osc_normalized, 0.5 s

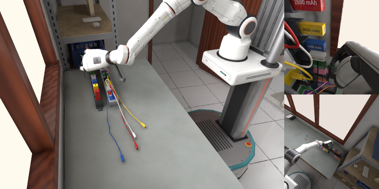R 859 -176 120, 9 -85 -53, 99 4 9, 0, tips 25 54 154, 27 78 157, 9 65 89, -14 62 79, -31 60 72. Base. Camera 882 821 651, -25 -76 -61, -95 31 0

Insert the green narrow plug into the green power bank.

[0.003, -0.002, -0.008, -0.060, 0.006, -0.011, 1.00, 0.000, 0.000, 0.000, 0.000, 0.000, 0.000, 0.000, 0.000, 0.000, 0.000, 0.000, 0.000, 0.000, 0.000, 0.000, 0.000, 0.000, 0.000]
